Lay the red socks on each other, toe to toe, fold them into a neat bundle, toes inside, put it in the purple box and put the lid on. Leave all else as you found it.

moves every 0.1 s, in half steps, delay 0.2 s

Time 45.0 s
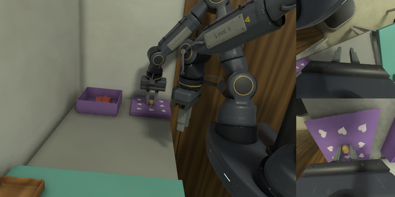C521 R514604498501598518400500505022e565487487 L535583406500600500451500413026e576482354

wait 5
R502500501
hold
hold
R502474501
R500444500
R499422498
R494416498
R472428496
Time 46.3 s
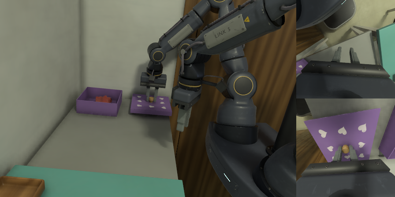C521 R514596498501598518400500505022e572484487 L535583406500600500451500413026e576482354

R444442491
R423468491500502500500
R417490491e434522499
R413498490
R413498490
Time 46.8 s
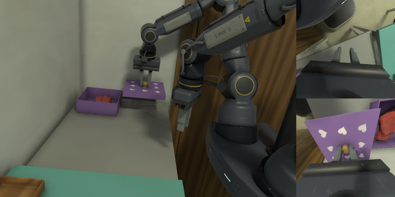C521 R500582497501598517400500506022e566486486 L535583406500600500451500413026e576482354

R414496488501502502500
R414496488
R412498488
R416500489500500500500
R423502491
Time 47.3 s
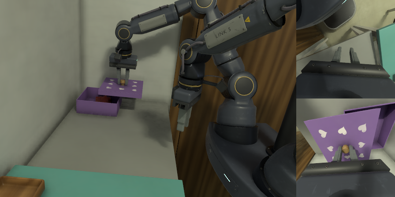C521 R476582495501598518400500507022e546496483 L535583406500600500451500413026e576482354

R435508493499502502500
R456516495
R476522497
R492516498
hold
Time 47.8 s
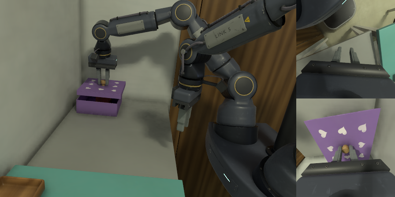C521 R458585493501599517400500508022e533506480 L535583406500600500451500413026e576482354

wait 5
R502496499
hold
hold
hold
R501508498502500499500
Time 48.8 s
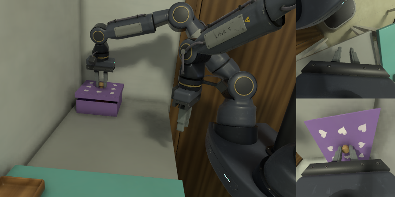C521 R457586493501599517400500508022e532506480 L535583406500600500451500413026e576482354

R501518498
R501522498
R502522499
R504522499
R502520499
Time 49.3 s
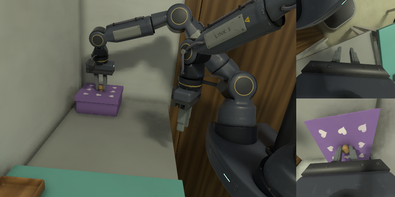C521 R457591493502598518400500508022e531508479 L535583406500600500451500413026e576482354

hold
hold
R502500499
hold
hold
R502500499500500500523
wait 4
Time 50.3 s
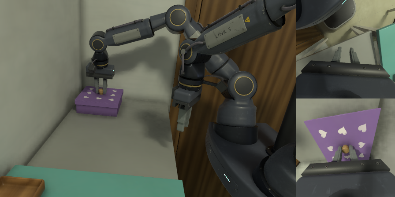C521 R457594493502598518400500508022e530509480 L535583406500600500451500413026e576482354

hold
hold
hold
R501486496500500500508
R500464494
R501440490500500500512e512486502
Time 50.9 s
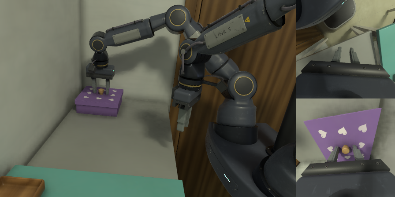C521 R457594493502598518400501508052e530509479 L535583406500600500451500413026e576482354

R502428486
R500430485500500500509
R500434485
R502446488500500500506
R501454490
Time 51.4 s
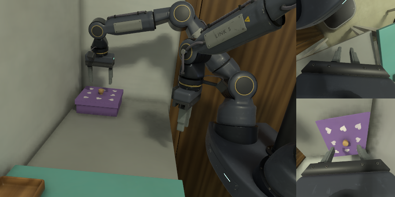C521 R457578490502598518400500508074e533504478 L535583406500600500451500413026e576482354

R502470492
R503484497
hold
hold
hold
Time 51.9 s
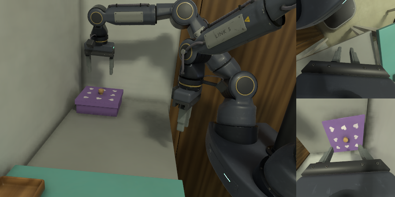C521 R457569488502598518400501508080e534503477 L535583406500600500451500413026e576482354

hold
hold
hold
hold
hold
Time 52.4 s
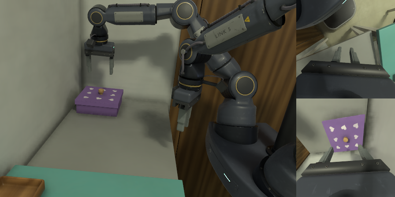C521 R457569488502598518400501508080e534503477 L535583406500600500451500413026e576482354

hold
hold
hold
hold
hold
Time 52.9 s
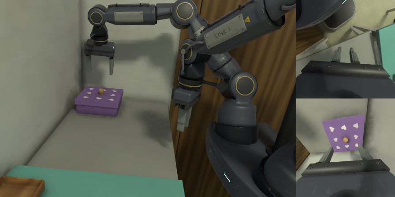C521 R457570488502598518400501508080e534503477 L535583406500600500451500413026e576482354

done
